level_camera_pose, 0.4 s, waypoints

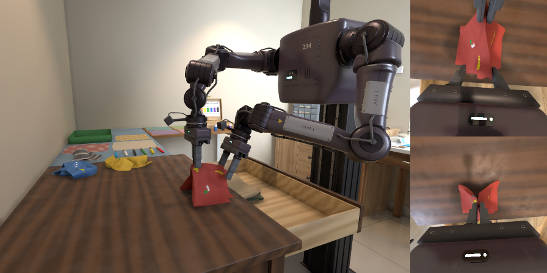R -26 214 716, 1 100 0, -38 0 92, 5. L 65 258 752, -40 90 -17, -39 0 92, 59. Base. Camera 451, 0 17 99, 100 0 0
R493554429501600500462500592005 L516564438460590483461500592059 B500500500

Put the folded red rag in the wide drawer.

R494544429493600498462500592007 L517555439460590483461500592059
